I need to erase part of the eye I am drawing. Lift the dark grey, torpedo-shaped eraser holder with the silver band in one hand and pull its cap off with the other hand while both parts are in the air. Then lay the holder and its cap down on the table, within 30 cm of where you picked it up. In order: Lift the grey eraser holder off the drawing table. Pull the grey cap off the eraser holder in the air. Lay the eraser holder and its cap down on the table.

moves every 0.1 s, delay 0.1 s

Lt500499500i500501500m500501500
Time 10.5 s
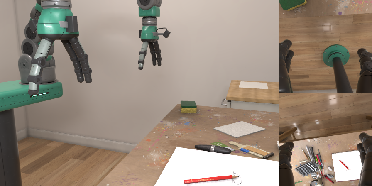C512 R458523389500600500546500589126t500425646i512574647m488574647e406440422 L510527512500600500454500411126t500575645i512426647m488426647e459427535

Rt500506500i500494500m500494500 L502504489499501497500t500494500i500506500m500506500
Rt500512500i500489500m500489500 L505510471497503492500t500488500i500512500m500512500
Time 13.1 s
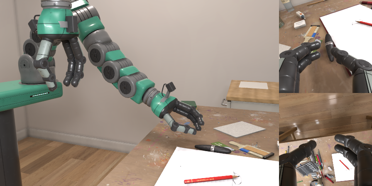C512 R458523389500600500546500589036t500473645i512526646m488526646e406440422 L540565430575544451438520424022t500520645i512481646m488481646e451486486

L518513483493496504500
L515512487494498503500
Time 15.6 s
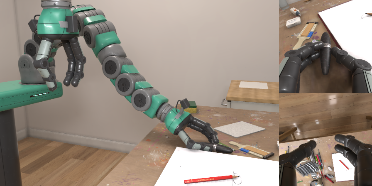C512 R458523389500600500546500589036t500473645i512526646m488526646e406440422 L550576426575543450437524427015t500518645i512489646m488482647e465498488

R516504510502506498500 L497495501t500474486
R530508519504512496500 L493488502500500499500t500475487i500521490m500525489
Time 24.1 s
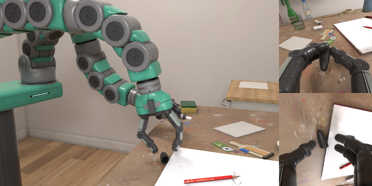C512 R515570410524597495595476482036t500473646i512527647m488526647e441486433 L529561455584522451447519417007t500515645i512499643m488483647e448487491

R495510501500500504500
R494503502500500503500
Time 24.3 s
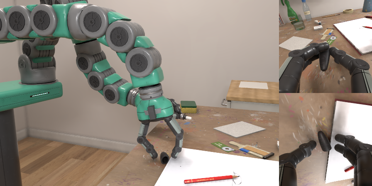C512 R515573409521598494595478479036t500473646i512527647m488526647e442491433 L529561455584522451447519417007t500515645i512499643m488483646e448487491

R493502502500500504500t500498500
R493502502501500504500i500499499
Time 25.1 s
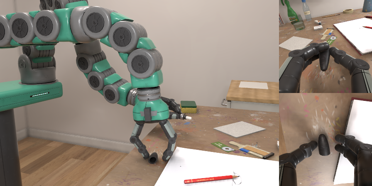C512 R509575411510599496597490478034t500475644i512526646m488527647e444494433 L529561455584522451447519417007t500515645i512499643m488483646e448487491

Rt500495502
hold
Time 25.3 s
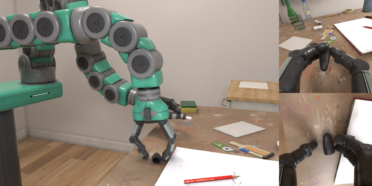C512 R509575411509600496597490478034t500475644i512526646m488526647e444494433 L529561455584522451447519417007t500515645i512499643m488483646e448487491

R499503500500499501500t500499502i500498501m500496500
R500503500498498504500t500503501i500496500m500494499
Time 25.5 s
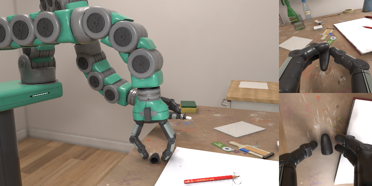C512 R509575411509600496597490478034t500475645i512526646m488526647e444494433 L529561455584522451447519417007t500515645i512499643m488484646e448487491

R499502499496498505500i500495500
R499502499496499503500t500505500i500495500m500494500
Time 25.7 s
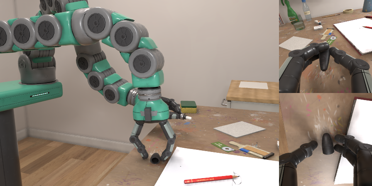C512 R509575411506600496598493479031t500476645i512525647m488524647e445498433 L529561455584522451447519417007t500515645i512499643m488484646e448487491

Rt500505500i500495500
Rt500505500i500495500m500496500
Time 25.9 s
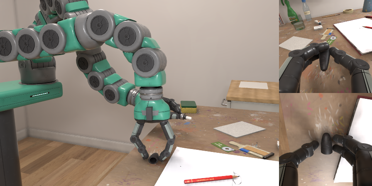C512 R508575410504600493598495480026t500479645i512522647m488521646e446502435 L529561455584522451447519417007t500515645i512499643m488484646e448487491

Rt500505500i500495500m500495500
Rt500505500i500495500m500495500
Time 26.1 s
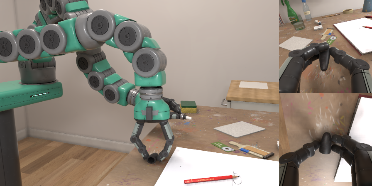C512 R508575410503600492598495480021t500481645i512519647m488518647e446502435 L529561455584522451447519417007t500515645i512499643m488484646e448487491

R501501500t500502499i500498499m500498499
R501498500t500507497i500495498m500495498
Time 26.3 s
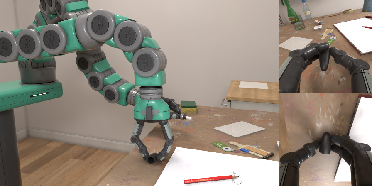C512 R508575410503600492598495480019t500482646i512518647m488517647e446502435 L529561455584522451447519417006t500515645i512499643m488484646e448487491

R501494501t500512495i500492497m500492497e501494504
R500488502t500513495i500491497m500490497e500481507
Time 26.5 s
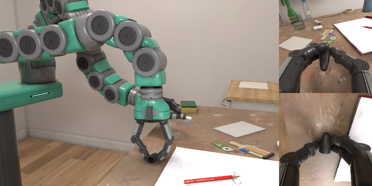C512 R508575410503600492598495480018t500482646i512517647m488517647e446502435 L529561455584522451447519417006t500515645i512499643m488484646e448487491

R499484503500500499500t500509497i500493498m500493498
R499482506500500498500t500509497m500492497
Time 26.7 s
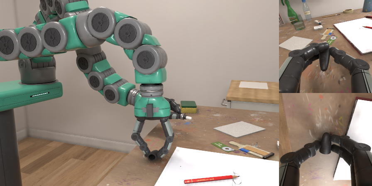C512 R508573411504600492598495480017t500483645i512517646m488517647e446499437 L529561455584522451447519417006t500515645i512499643m488484646e448487491

R498482508t500508497
R498488505499500499500t500509497
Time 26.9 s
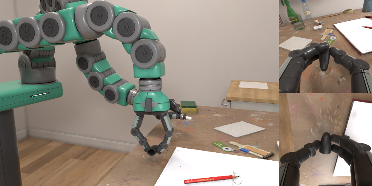C512 R508569412505600492598494480017t500483645i512517647m488517647e445492437 L529561455584522451447519417006t500515645i512499643m488484646e448487491

hold
R500499500
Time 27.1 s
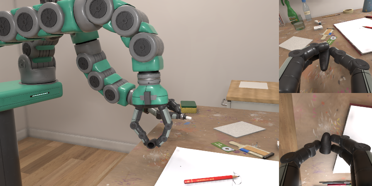C512 R508566413506600492598493480017t500483645i512517647m488517647e445487439 L529561455584522451447519417006t500515645i512499643m488484646e448487491

hold
hold
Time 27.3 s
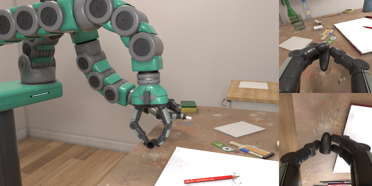C512 R508566413506599491598492480017t500483645i512517646m488517647e444487439 L529561455584522451447519417006t500515645i512499643m488484646e448487491

hold
R501509509501500501500 L500516501
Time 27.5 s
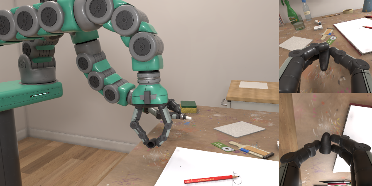C512 R508566413506599491598492480017t500483645i512517646m488517647e445487439 L529561455584522451447519417006t500515645i512499643m488484646e448487491

R502517517501500503500 L500531501
R501521515501499503500 L500533501t500488496i500501500m500515494
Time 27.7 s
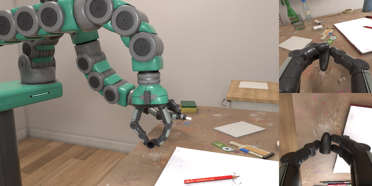C512 R508567414505600492598493480017t500483645i512517646m488517647e445488439 L529564455584522451447519417006t500515645i512499643m488484646e448489491

R501521508501500502500 L500526501t500489496
R500515503500500501500 L500516501t500490496
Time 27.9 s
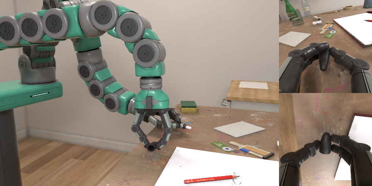C512 R508571418503600493598496481017t500483645i512517646m488517647e447492441 L530571455584522451447519417006t500515645i512499643m488484646e451495490

R501508501 L500507500m500515494
hold
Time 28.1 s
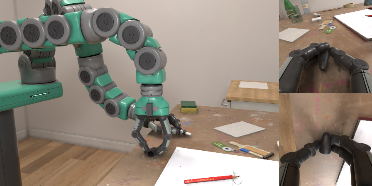C512 R508575419502600493598497480017t500483645i512517646m488517646e447496442 L530575455584522451447519417005t500514645i512500643m488484646e452499490

L499501500
Rt500511496i500492497m500491497
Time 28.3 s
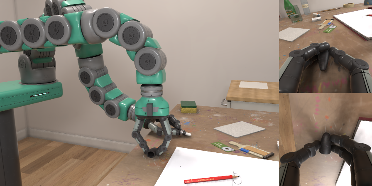C512 R508575419502600493598497481017t500483645i512517646m488517646e447496442 L530575455584522451447519417005t500514645i512500643m488484646e452499490

Rt500512495i500491497
Rt500513495m500490497
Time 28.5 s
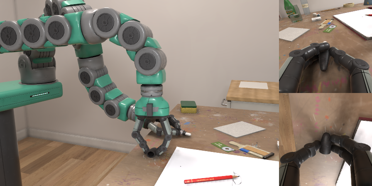C512 R508575419502600493598497481017t500483645i512517646m488517646e447496442 L529575455584522451447519417005t500515645i512500643m488484646e452499490

hold
L500501500
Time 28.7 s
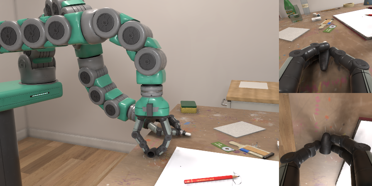C512 R508575419502600493598497481016t500483645i512517646m488517646e447496442 L529575455584522451447519417006t500515645i512500643m488484646e452499490

L500501501
hold
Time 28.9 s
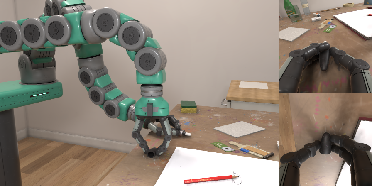C512 R508575419502600493598497481016t500483645i512517646m488517647e447496442 L529575455584522451447519417006t500515645i512500643m488483647e452500490

hold
hold
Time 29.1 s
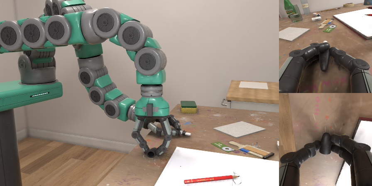C512 R508575419502600493598497481016t500483645i512517646m488517647e447496442 L529575455584522451447519417007t500515645i512500643m488483647e452500490

Rt500506498i500495499m500495499 Lt500495498m500508497
Rt500499500i500499500m500499500 Lt500499500m500501500
Ri500501500m500501500 Lt500501500i500499500m500499500
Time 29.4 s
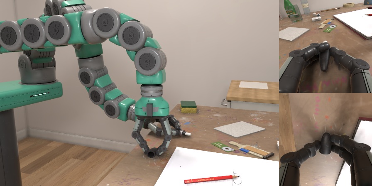C512 R508575419502600493598497481017t500483645i512517646m488517647e447496442 L529575455584522451447519417007t500515645i512500643m488483647e452500490

Rt500498500i500502500m500502500 Lt500502500i500498500m500499500
Rt500498500i500503500m500502500 Li500497500m500498499
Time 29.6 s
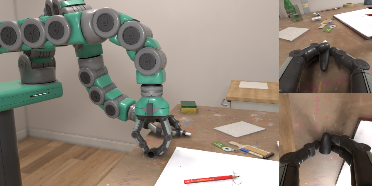C512 R508575419502600493598497481018t500482645i512517647m488517647e447496442 L529575455584522451447519417008t500516646i512500643m488482647e452500490

Rt500497500i500503500m500503500 Lt500503499i500496500
Rt500491501i500508500m500507500 Lt500508500i500484503m500492500
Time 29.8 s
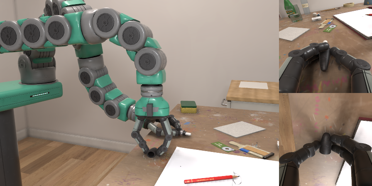C512 R508575419502600493598497481020t500482645i512518646m488519647e447496442 L529575455584522451447519417011t500518646i512499642m488480647e452500490

R500501500t500490501i500510500 Lt500509500i500480503m500491500
Rt500489501i500510500 Lt500506500i500481503m500494500
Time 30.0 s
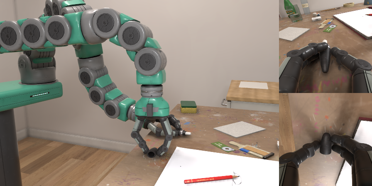C512 R508575419502600493598497481021t500481644i512519646m488520647e447496442 L529576455584522451447519417013t500519645i512497642m488480646e452500490

Rt500490501i500504500 Lt500503500m500499500
Rt500492501i500499500 Li500494501
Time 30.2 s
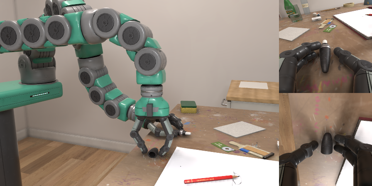C512 R508575419502600493598497481033t500476645i512527646m488525647e447496442 L529575455584522451447519417032t500526646i512481645m488473647e452500490

Rt500493501 Li500497501m500502500
R500496500 L498497501
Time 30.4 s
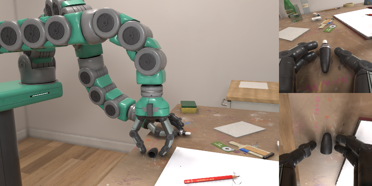C512 R508575419502600493598497481037t500473645i512528646m488526647e447496442 L529575455584522451447519417034t500526645i512477646m488473646e452500490

R499486500t500495502 L493490503
R497476500500500499500t500500501 L490485505
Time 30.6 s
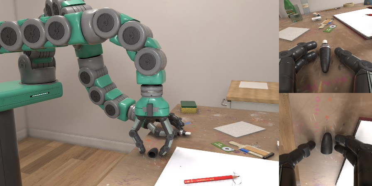C512 R508575419502600493598497481039t500469645i512526646m488526647e447496442 L529575455584522451447519417035t500527646i512475647m488474646e452499490

R494473500500500497500t500505500 L489483506e486484499
R490474500499500496500 L488483507
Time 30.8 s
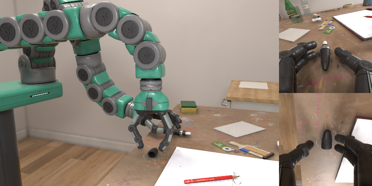C512 R508570419503600493598496481041t500468646i512526646m488526647e446491442 L527572457584522451447519417035t500527646i512475647m488474646e450496490

R488472500499500496500 L487484508
R485475500499500496500t500502500 L486484508
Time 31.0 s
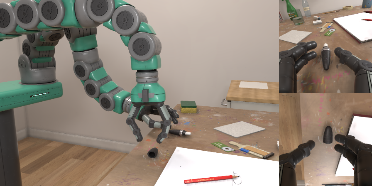C512 R507566419505600492598494481038t500470646i512526646m488526647e443481442 L525569458584522451447519417035t500527646i512475647m488474646e446493490

R481477500499500495500 L485482508
R477478501499500495500 L484482508
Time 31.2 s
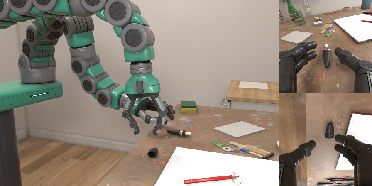C512 R504560419508599491598490481036t500472646i512526646m488526647e439472443 L522566460584522451447519418035t500527646i512475647m488475646e444489491

R483486501 L489489506
R493495500
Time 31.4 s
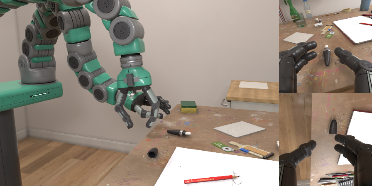C512 R498555419514599490597485481036t500473646i512526646m488526647e433462444 L518561462584522451447519418035t500527646i512475647m488475646e441485492

L500498499
hold
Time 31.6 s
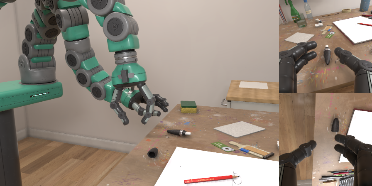C512 R496553419514598490597484481036t500473646i512526646m488526647e431460445 L517560463584522451447519417035t500527646i512475647m488475646e440484492

hold
hold
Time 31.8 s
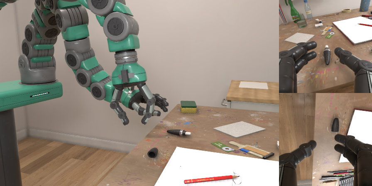C512 R497553419514599490597485481036t500473646i512526646m488526647e432460445 L517560462584522451447519417035t500527646i512475647m488475646e440484492

hold
hold
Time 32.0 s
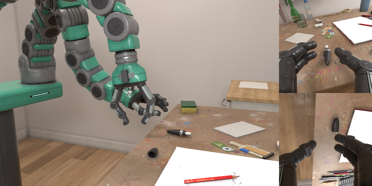C512 R497553419514599490597485481036t500473646i512526646m488526647e432460445 L517560462584522451447519417035t500527646i512475647m488475646e440484492

hold
hold
